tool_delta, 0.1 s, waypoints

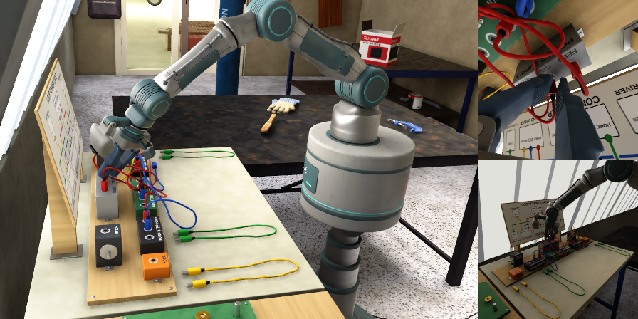R -320 539 1149, -50 86 6, -53 -25 -81, 12. Base. Camera 655, 3 38 92, 100 -7 0

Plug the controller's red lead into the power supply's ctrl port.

R499500501500501500488 B501501500
